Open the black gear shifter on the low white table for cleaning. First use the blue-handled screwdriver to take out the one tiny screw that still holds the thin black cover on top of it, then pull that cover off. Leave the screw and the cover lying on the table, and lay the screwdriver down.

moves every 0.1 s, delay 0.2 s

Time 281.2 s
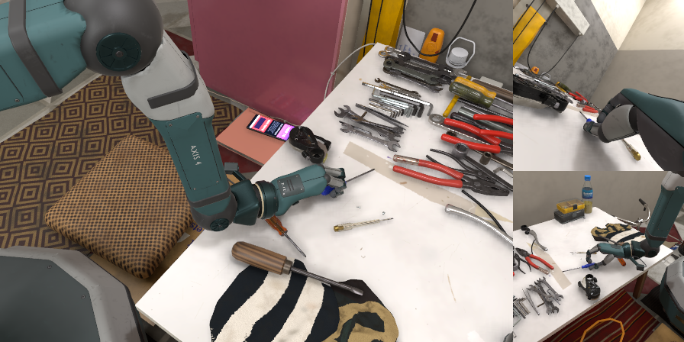C549 R535669383562571534575434503000t528543623i518560607m504549621e464564355

hold
Rt501504498m500497499
Rt501506497m500498499
Rt501507497
R500501500t501506497
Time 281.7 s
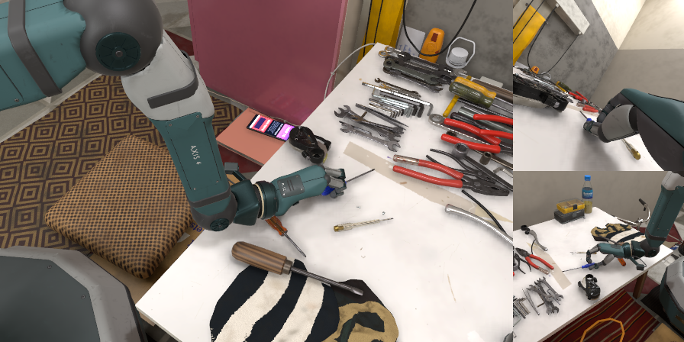C549 R535669383561571534575434503000t529544622i518560607m504550622e464564355

Rt500503499m500499499
Rt500499501
Rt500497502
Rt500495502
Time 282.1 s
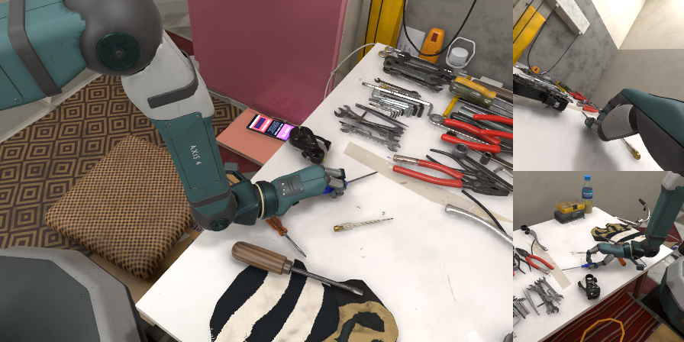C549 R535669383561572534575434503000t531549620i518560607m503550621e464564355

Rt500493502m500499500
Rt500492502
Rt500493502
Rt500501500
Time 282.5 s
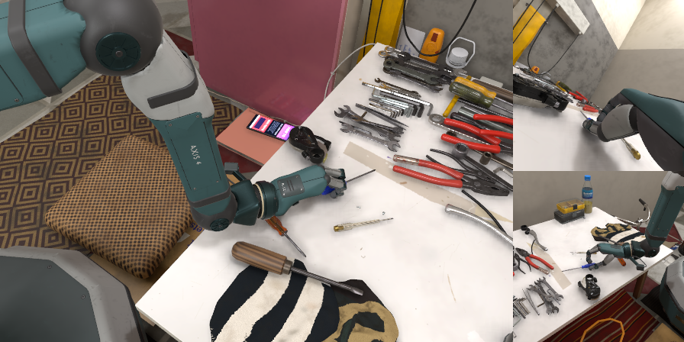C549 R535669383561572534575434503000t531543622i518560607m503550621e464564355

Rt501504499
Rt501507498
Rt501505498
Rt500501499
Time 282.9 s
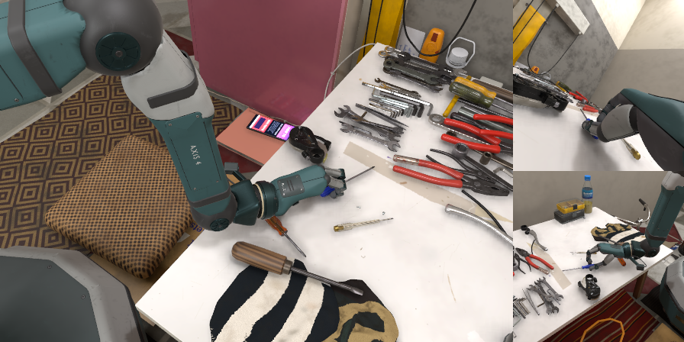C549 R535669382561572534575434503000t532543622i518560607m503550622e464564355

Rt500499500
hold
hold
hold
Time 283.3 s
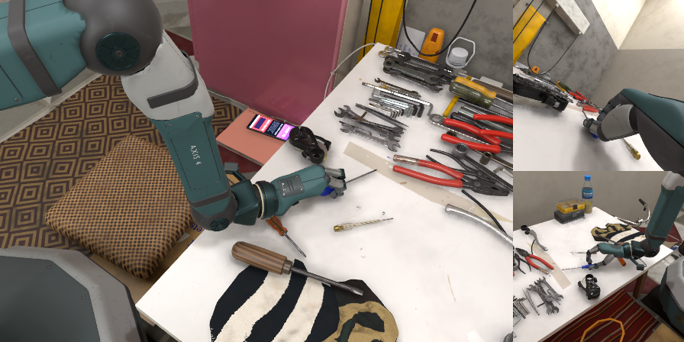C549 R535669382561572534575434503000t532546621i518560607m503550622e464564355

hold
hold
R500490500
R500478501499500502500
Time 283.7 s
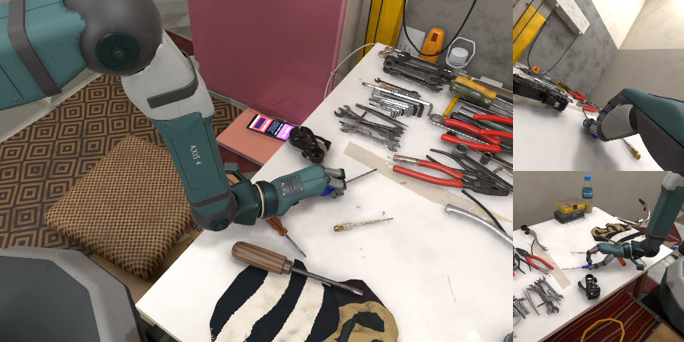C549 R535669382561572534575434503000t532546621i518560607m503550622e464564355

R500471502495499505500
R500474502492498507500
R500483501494499505500
hold
